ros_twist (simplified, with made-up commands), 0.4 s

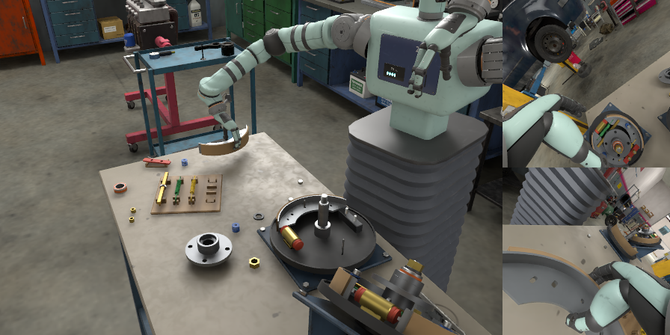R 316 -504 58, 0 0 -100, 3 100 0, 42, tips 12 12 104, 20 67 105, 6 67 105. L 444 277 528, 0 1 -100, -100 0 0, 81, tips 13 10 103, 18 -89 104, 3 -90 105. Base. Camera 1151 668 814, -53 -68 -51, -77 63 -3

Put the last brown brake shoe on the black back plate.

right_twist: {linear: {x: 0.017, y: 0.211, z: 0.095}, angular: {x: 0.00, y: 0.00, z: -0.07}}
right_gripper: {position: 0.027}
right_thumb: {thumb_x: 0.000, thumb_y: 0.000, thumb_z: 0.000}
right_index: {index_x: 0.000, index_y: 0.000, index_z: 0.000}
right_middle: {middle_x: 0.000, middle_y: 0.000, middle_z: 0.000}
left_twist: {linear: {x: 0.000, y: 0.002, z: 0.000}, angular: {x: 0.00, y: 0.00, z: 0.00}}
left_gripper: {position: 0.081}
left_thumb: {thumb_x: 0.000, thumb_y: 0.000, thumb_z: 0.000}
left_index: {index_x: 0.000, index_y: 0.000, index_z: 0.000}
left_middle: {middle_x: 0.000, middle_y: 0.000, middle_z: 0.000}
cmd_vel: {linear: {x: 0.000, y: 0.000}, angular: {z: 0.000}}
